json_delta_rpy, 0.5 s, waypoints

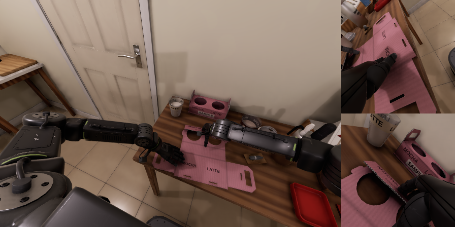R 549 15 39, -5 8 -100, 96 28 -3, 81, tips 12 -11 103, 19 87 105, 4 89 105, -11 88 102, -23 87 86. L 371 161 4, -4 12 -99, -36 92 13, 24, tips 47 -87 62, 22 -120 81, 5 -128 87, -15 -122 82, -34 -104 71. Base. Head 22 45. Camera 127 32 599, 65 27 -71, 38 -93 0

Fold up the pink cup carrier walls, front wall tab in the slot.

{"right": {"position": {"x": 27.9, "y": 12.0, "z": 32.7}, "rotation": {"roll": 1.1, "pitch": -3.0, "yaw": -0.6}, "thumb": {"thumb_x": -0.3, "thumb_y": -0.9, "thumb_z": -0.7}, "index": {"index_x": -1.1, "index_y": -3.4, "index_z": 1.0}, "middle": {"middle_x": 0.1, "middle_y": -4.1, "middle_z": 0.9}, "ring": {"ring_x": 0.0, "ring_y": 2.0, "ring_z": 0.1}, "little": {"little_x": -0.3, "little_y": 1.0, "little_z": -0.9}}, "left": {"position": {"x": -0.5, "y": 3.0, "z": -6.5}, "rotation": {"roll": 2.6, "pitch": 1.5, "yaw": 0.2}, "grip": 0.11, "thumb": {"thumb_x": -0.4, "thumb_y": -0.5, "thumb_z": 0.5}, "index": {"index_x": -0.3, "index_y": 0.8, "index_z": 0.2}, "middle": {"middle_x": -4.3, "middle_y": 15.1, "middle_z": 13.0}, "ring": {"ring_x": -0.1, "ring_y": 0.0, "ring_z": 0.1}, "little": {"little_x": 0.0, "little_y": -0.2, "little_z": 0.0}}}
